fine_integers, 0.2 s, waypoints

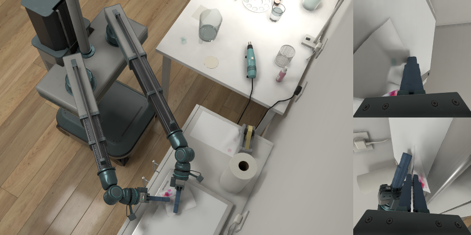R 685 -451 849, 76 47 -45, -50 -1 -86, 4. L 741 -466 838, 31 -81 -49, 17 -46 87, 0. Camera 811 -786 2423, -16 40 -90, 87 49 6
68518,-45081,84875,-16616,12320,-4685,359,74085,-46608,83805,20623,3696,2199,0

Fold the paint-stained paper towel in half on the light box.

68157,-44898,84814,-16629,12334,-4671,679,74121,-46607,83489,20743,3703,2210,0
